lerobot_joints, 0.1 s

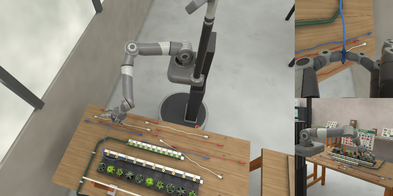R joints -12 77 68 96 87 -80 -25, 523 536 173, 53 19 -82, 83 -28 47, 5, tips 0 -16 158, 30 103 173, 0 13 161, -30 100 175. Torso joints 905. Base. Camera -3 1033 1547, 19 -47 -86, -97 -23 -9
{"j1.pos": -12.3, "j2.pos": 76.7, "j3.pos": 68.0, "j4.pos": 96.2, "j5.pos": 87.1, "j6.pos": -80.2, "j7.pos": -25.3, "grip.pos": 4, "thumb_x.pos": 0.0, "thumb_y.pos": -15.8, "thumb_z.pos": 157.6, "index_x.pos": 30.3, "index_y.pos": 102.8, "index_z.pos": 173.5, "middle_x.pos": 0.0, "middle_y.pos": 13.0, "middle_z.pos": 160.6, "ring_x.pos": -30.3, "ring_y.pos": 99.8, "ring_z.pos": 174.6, "t1.pos": 904.8, "forward.pos": 0.0, "left.pos": 0.0, "turn_left.pos": 0.0}

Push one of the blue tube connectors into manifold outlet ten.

{"j1.pos": -15.7, "j2.pos": 75.6, "j3.pos": 66.4, "j4.pos": 101.3, "j5.pos": 78.4, "j6.pos": -84.4, "j7.pos": -4.7, "grip.pos": 0, "thumb_x.pos": 0.0, "thumb_y.pos": -0.8, "thumb_z.pos": 147.6, "index_x.pos": 30.3, "index_y.pos": 107.8, "index_z.pos": 169.5, "middle_x.pos": 0.0, "middle_y.pos": -13.0, "middle_z.pos": 141.6, "ring_x.pos": -30.3, "ring_y.pos": 99.3, "ring_z.pos": 174.9, "t1.pos": 905.4, "forward.pos": 0.3, "left.pos": 0.0, "turn_left.pos": 0.0}
